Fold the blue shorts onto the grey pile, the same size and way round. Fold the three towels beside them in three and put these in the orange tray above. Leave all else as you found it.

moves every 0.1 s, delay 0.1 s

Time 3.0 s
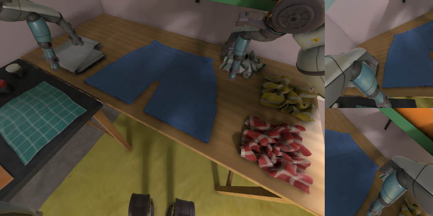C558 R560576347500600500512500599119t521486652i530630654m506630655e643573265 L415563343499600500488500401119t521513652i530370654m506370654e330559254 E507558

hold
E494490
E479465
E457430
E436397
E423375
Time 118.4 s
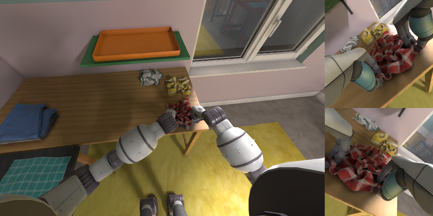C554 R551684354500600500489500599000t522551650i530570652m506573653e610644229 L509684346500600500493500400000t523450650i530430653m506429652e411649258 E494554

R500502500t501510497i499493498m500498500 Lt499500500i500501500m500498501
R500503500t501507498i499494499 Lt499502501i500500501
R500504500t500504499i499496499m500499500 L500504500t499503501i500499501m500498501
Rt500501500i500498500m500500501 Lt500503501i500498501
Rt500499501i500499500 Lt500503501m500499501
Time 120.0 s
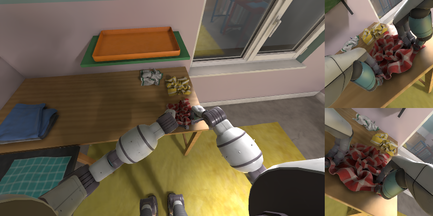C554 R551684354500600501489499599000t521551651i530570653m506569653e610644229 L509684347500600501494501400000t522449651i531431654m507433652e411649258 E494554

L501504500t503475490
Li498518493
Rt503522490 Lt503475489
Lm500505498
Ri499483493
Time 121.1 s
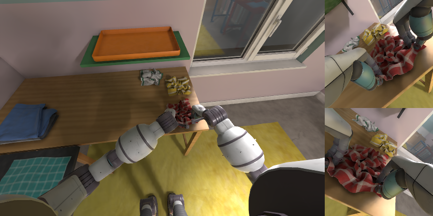C554 R551681354500600500489500599000t521551651i529570653m507569653e611644229 L509680346500600500493500400000t522449652i530430654m506434652e411649258 E494554

R498474499499499500500 L495476499
R498474499 L494475499t503474489e496495509
R498475499t504523490 L493476500
R496476500 L491477500
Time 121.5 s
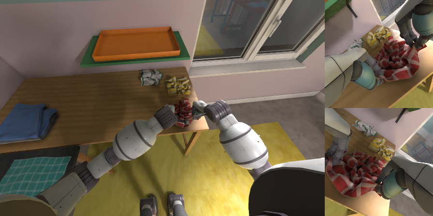C554 R550670354500600500488500599000t521551651i529570653m506568653e612643233 L506671346500600500494500400000t522449652i532431655m506435653e410648261 E494554

R495476500 L491476500500499500500m500506497
R494477500 L490477500
R493477500 L489478500499498501500
R491477500 L486478501499498501500
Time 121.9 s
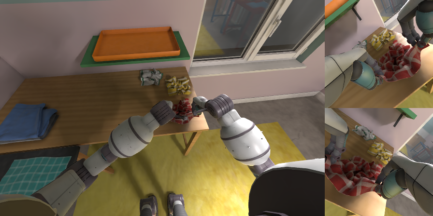C554 R548661354500600500489500599000t521551651i529570653m506569653e613642237 L503661346500600500495500400000t522449652i532431655m506435653e408646263 E494554

R490478500 L485478501t503473488
R489478500 L484478502500499500500
R487479500 L483478502500498500500i497520491e490493507
R486479500 L482479502
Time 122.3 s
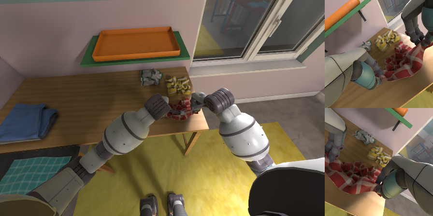C554 R544651354500600500489500599000t521551651i529570653m506569653e611643243 L497652347500600500498500400000t522449652i532431655m506435653e406644265 E494554

R485480500 L481480502500498500500
R485480501 L480481502
R484481501 L479481502499498500500
R482481501 L477480503
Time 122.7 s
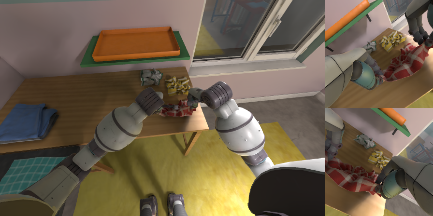C554 R538643354500600500489500599000t521551651i529570653m506569653e607644251 L489644348500600500500500400000t521448652i530430655m506435653e402642267 E494554

R481482500 L477481503
R482484501 L477483502500499501500
R484486500 L479486502
R487489501 L484490501500499500500
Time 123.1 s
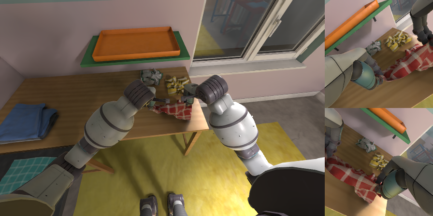C554 R532637354500600500489500599000t521551651i529570653m506569653e601645259 L481637348500600499501499400000t521448652i530430655m506435653e397639268 E494554

R491492500 L487492501500499500500e490494501
R494496500 L493496501
L497498501
hold
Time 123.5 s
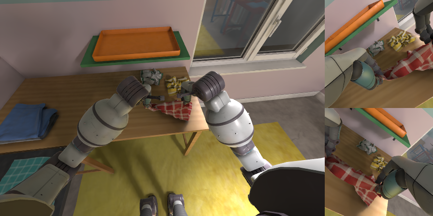C554 R528633355500600500489500599000t521551651i529570653m506569653e598645264 L475634349500600500503500400000t521448652i530430655m506435653e393637268 E494554

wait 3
L500500500
hold
R498499500 L497499500
R495498500501500500500 L493498500501499500500
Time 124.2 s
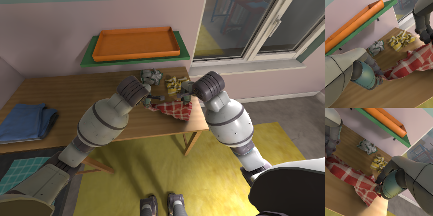C554 R528633355500600500489500599000t521551651i529570653m506569653e598645264 L475634349500600499503499400000t521448652i530430655m506435653e393637268 E494554

R490497500 L488497500502498500500
R486496500502500500500 L484496499502498500500
R483494500503500500500 L480494499502498500500
R481493500503500500500 L478493499503498500500
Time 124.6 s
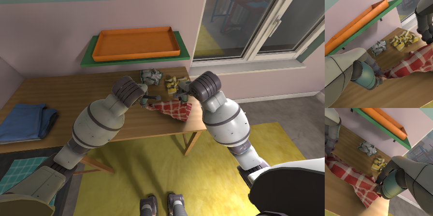C554 R523632355500600502489498599000t521552651i529570653m506569653e595645265 L470632349500600502505502400000t521448652i530430655m506435653e390636266 E494554

R480493500503500500500 L477493499503497500500
R479493500503500500500 L477494499503497500500
R481494500503500500500 L478494499503497501500
R483495500502500501500 L480495499502497501500
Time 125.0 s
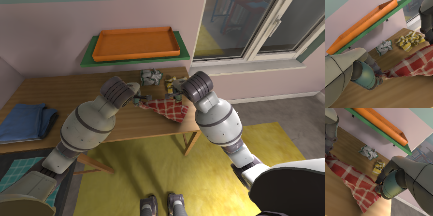C554 R515629355500600506489494599000t521552651i529570653m506569653e590646269 L461629349500600506509506401000t521448652i530430655m506435653e383635262 E494554

R487496500502500501500 L485496499502498500500e487494493
R491497500 L489496500
R494498500 L494498500
L497499500
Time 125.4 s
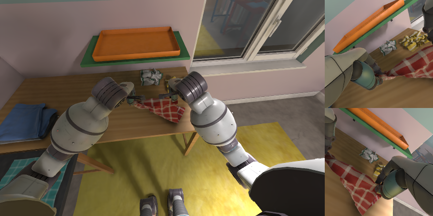C554 R511628355499600508489492599000t521552651i529570653m506569653e586647271 L456627349499600508511508401000t521448652i530430655m506435653e378632258 E494554

hold
hold
hold
B497502500
B489508500
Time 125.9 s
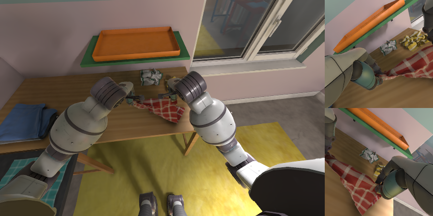C554 R510628355499600508489492599000t521552651i529570653m506569653e585647271 L455627349499600508511508401000t521448652i530430655m506435653e377632258 E494554

B477516500
L498499497501499500500 B465523501
B456529501
B450534501
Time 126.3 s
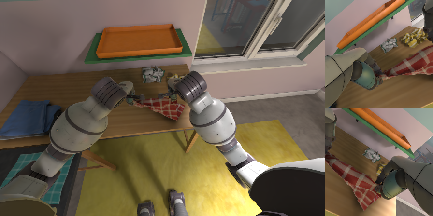C555 R510628354499600508489492599000t521552651i529570653m506569653e584647269 L455628348499600508511508401000t521448652i530430655m506435653e377632257 E494555

B448536501
B448535501
B452532501
B459528501
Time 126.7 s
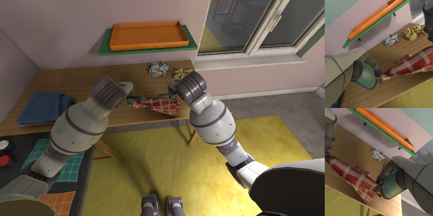C554 R510628355499600508489492599000t521552651i529570653m506569653e587647274 L455628349499600509512509401000t521448652i530430655m506435653e380632261 E494554

B468522501
B479514500
hold
L502501504
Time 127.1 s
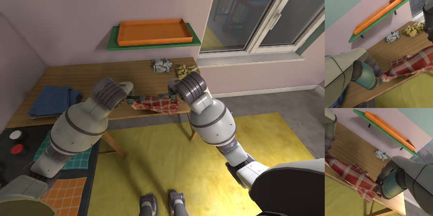C554 R510627355499600509489491599000t521552651i529570653m506569653e586647273 L455627349499600509512509401000t521448652i530430655m506435653e379633260 E494554

hold
hold
hold
hold
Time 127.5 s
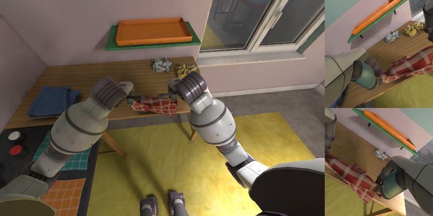C555 R510628355499600508489492599000t521552651i529570653m506569653e584647270 L455628348499600508512509401000t521448652i530430655m506435653e377632257 E494555

hold
hold
hold
hold
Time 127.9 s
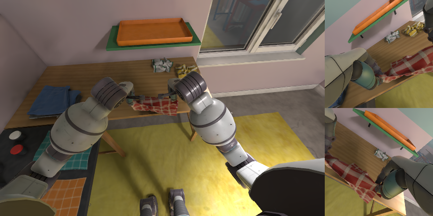C554 R510628355499600508489492599000t521552651i529570653m506569653e585647271 L455627349499600509512509401000t521448652i530430655m506435653e378632258 E494554

hold
hold
hold
R500495500 L500495500
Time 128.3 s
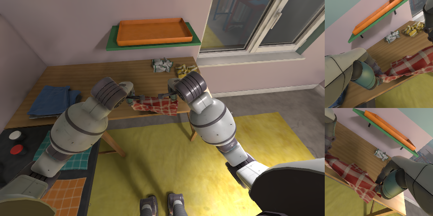C554 R510628355499600508489492599000t521552651i529570653m506569653e585647271 L455627349499600509512509401000t521448652i530430655m506435653e378632258 E494554

R500488500501500500500 L500488500501500500500
R500480501 L500480501
R500476500502500500500 L500476501502500500500
R501470501502500500500 L500470501
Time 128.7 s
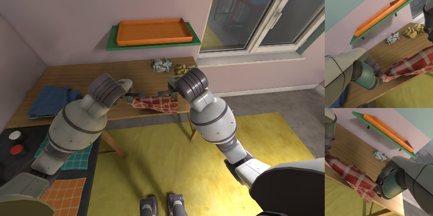C554 R510622355499600509489491599000t521552651i529570653m506569653e584647274 L455622349499600510512510401000t521448652i530430655m506435653e378632260 E494554

R501466500502500500500 L500466501502500501500
R500464501502500500500 L500464501502500501500
R500465501502500500500 L499464501502500500500
R500464501502500500500 L499464501502501500500e502486525
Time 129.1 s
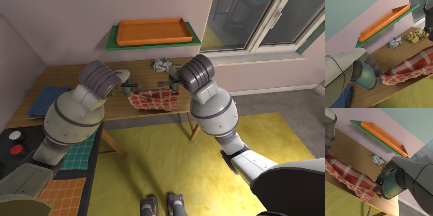C554 R510609355499599513489487599000t521552651i529570653m506569653e580643283 L455609349498599513511513402000t521448652i530430655m506435653e380629269 E494554

R500463500502500500500e509474536 L500464501502501500500
R500464500502500500500e541453547 L500465501502500501500
R502465501502500500500e558437550 L500465501502500500500e499480526
R504467501502500501500e553435545 L501466501502500500500e489470527
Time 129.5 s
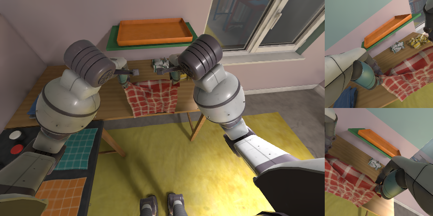C554 R510594356499599517489483598000t521551651i529570653m506569653e585633298 L455594350498599516511516402000t521448652i530430655m506435653e382623279 E494554

R502465500502500501500e540439538 L500464501503500500500e477457527
R500467500502500501500e529446530 L498467500e475452524
R499470500e520454524 L498471500502500500500e478456519
R499478500501500501500e514466517 L499477500e484467514
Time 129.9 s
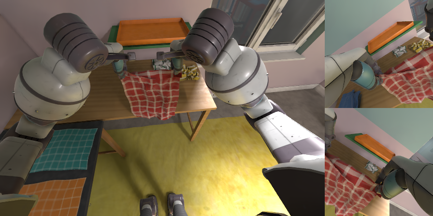C554 R511581356498598520489480597000t521551651i529570653m506569653e601608313 L454581350498598519511519403000t521448652i530430655m506435653e374608289 E494554

R501483500e509475512 L501482500e490476510
R501490500e505486506 L501490500500500500500e494486505
Le497494501
hold
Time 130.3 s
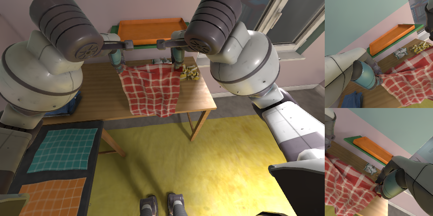C554 R511575356498598521490479597000t521551651i529570653m506569653e605597319 L454575350497598520511521403000t521448652i530430655m506435653e370597293 E494554

L499500500
hold
hold
hold
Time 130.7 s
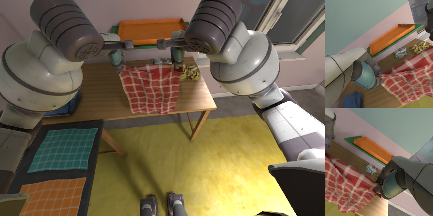C554 R511575356498598520490479597000t521551651i529570653m506569653e605597319 L454575350498598520511521403000t521448652i530430655m506435653e370597293 E494554

hold
hold
hold
hold
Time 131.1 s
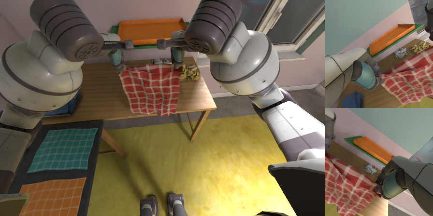C554 R511575356498598521490479597000t521551651i529570653m506569653e605597319 L454575350498598520511521403000t521448652i530430655m506435653e369597293 E494554

hold
hold
hold
hold
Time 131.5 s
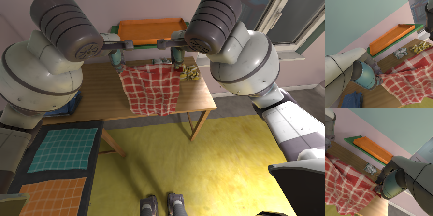C554 R511575356498598521490479597000t521551651i529570653m506569653e605597319 L454575350498598520511521403000t521448652i530430655m506435653e369597293 E494554

hold
hold
hold
hold
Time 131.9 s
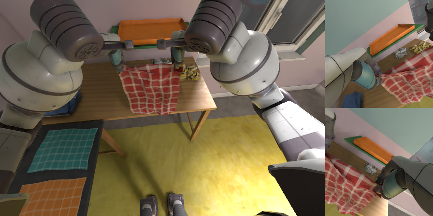C554 R511575356498598521490479597000t521551651i529570653m506569653e605597319 L454575350498598520511521403000t521448652i530430655m506435653e369597293 E494554

hold
hold
hold
hold
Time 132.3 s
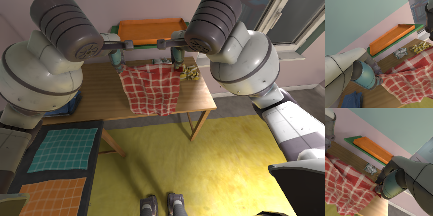C554 R511575356498598521490479597000t521551651i529570653m506569653e605597319 L454575350498598520511521403000t521448652i530430655m506435653e369597293 E494554

hold
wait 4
R500506499e509495499 L500506500e492495496
R500514498499500500500e518489496 L500514500e483489492
R501523496498500500500e527484492 L500522499498500500500e475484487
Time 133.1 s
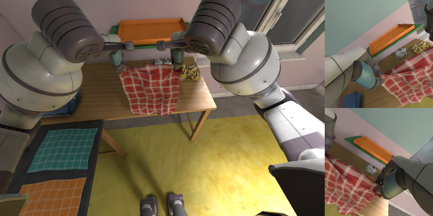C554 R510576356498598521489479597000t521551651i529570653m506569653e606597318 L454576350498598520511521403000t521448652i530430655m506435653e369597293 E494554

R501528495498500500500e530481490 L500528499e473481484
R501534495497500500500e528485487 L500535499497501499500e476486481
R501540495497500500500e520500484 L500540499497501499500e483500480
R500543496496500500500e513512482 L500542500496500499500e491511480
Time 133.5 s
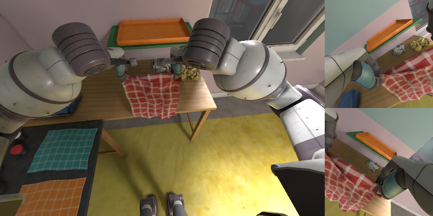C554 R511586354499598518490482598000t521551651i529570653m506569653e617590315 L454587350497598518510518402000t521448652i530430655m506435653e359590287 E494554

R500543497496500500500e510517481 L499543500497500499500e495516481
R501541499497500500500 L500542500497500499500e496516481
R501542499497500500500 L500543500497500499500e497516482
R500541499497500500500 L500542501497500499500
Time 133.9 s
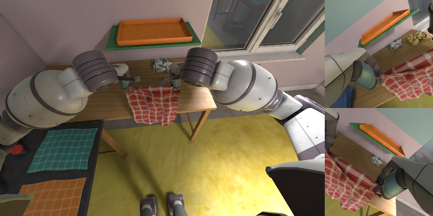C554 R511606353499599513489487599000t521551651i529570653m506569653e621595308 L455606349499599513510513401000t521448652i530430655m506435653e357595279 E494554

R500542500497500500500 L499541501497500500500
R500543501497500500500 L499542501497500500500
R500543502497500500500 L500543501497500500500
R499544503497500500500 L500545503498500499500e503519482
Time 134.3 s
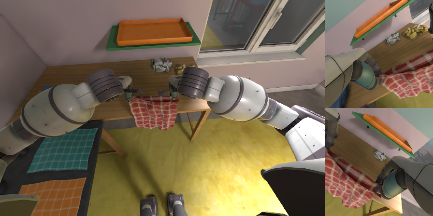C554 R511620353499600509489491599000t521551651i529570653m506569653e623602301 L454620350499600509510509401000t521448652i530430655m506435653e356601273 E494554

R499545504498500500500e500518482 L500546505498500499500e504519483
R499545506498500500500 L499546506497500500500
R499544507498500500500 L499544507497500500500
R500542509497500500500 L499542509
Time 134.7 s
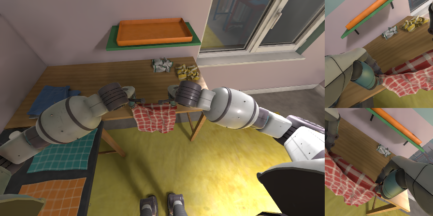C554 R511640355500600504489496599000t521551651i529570653m506569653e623609295 L454640352499600504510504401000t521448652i530430655m506435653e358608267 E494554

R499540510 L499541510498500499500
R499536512498500500500 L499536511498500499500e504507497
R498533514 L498533514
R498530520499500500500e493505502 L497529521500500500500
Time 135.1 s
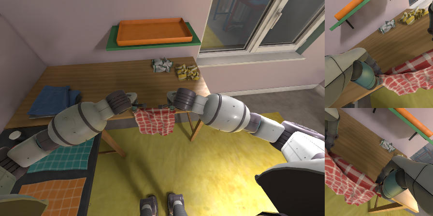C554 R511656359500600501489499599000t521551651i529570653m506569653e622613292 L454656356500600501510501401000t521448652i530430655m506435653e360613265 E494554

R497528527e491504506 L497529527
R496525536e487504510 L497525535500500500500
R495523540e484505511 L496523539
R495517542e483503513 L495517542
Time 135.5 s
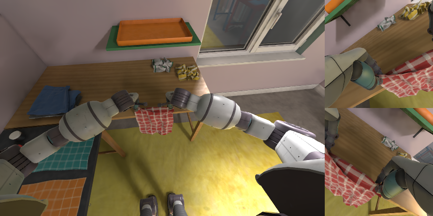C554 R509666368501600500489500599000t521551651i529570653m506569653e617615294 L453666365500600500510500401000t521448652i530430655m506435653e364615268 E494554

R495511542501500501500e483501514 L496512542
R496507541502500501500e484500514 L496507541502500500500
R496504540503500501500e484500514 L496504540503500500500
R496502541503500501500e484499515 L495502541504500500500
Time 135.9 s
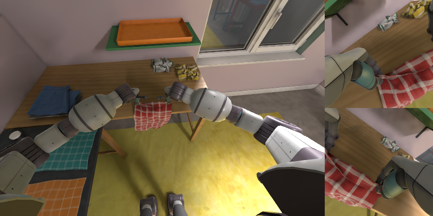C554 R508672387500600500489500599000t521551651i529570653m506569653e610616299 L451672384500600500510500401000t521448652i530430655m506435653e370616275 E494554

R495502542503500501500e482498516 L496502541
R495501543504500500500e481498516 L496502542503500500500
R495501542504500500500e480497516 L496501543503500500500
R495501542e480497516 L495501543504500501500
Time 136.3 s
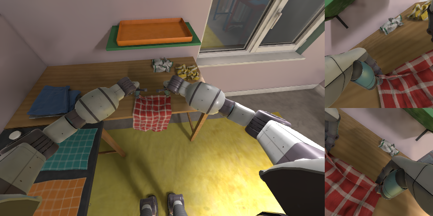C554 R506673401500600503489497599000t521551651i529570653m506569653e603615306 L450673398500600503510503401000t521448652i530430655m506435653e376615283 E494554

R495501543503500501500e479496517 L495501542
R495500543504500501500e478495517 L496501542503500500500
R495499543 L496500542504500500500
R495498542505500501500 L496499542505500500500
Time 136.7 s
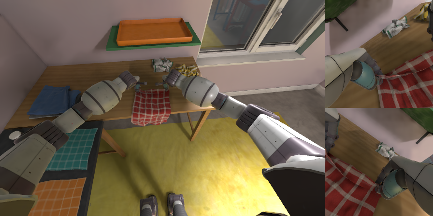C554 R504674420499600507489493599000t521551651i529570653m506569653e595614313 L448674417500600507510507401000t521448652i530430655m506435653e383613292 E494554

R495499542506500501500 L496500541506500501500
R496500540507500501500 L495500541507500501500
R495498541508501501500e477495514 L496499541508500501500e520495518
R496499541508501501500 L495499541508499501500e521493519
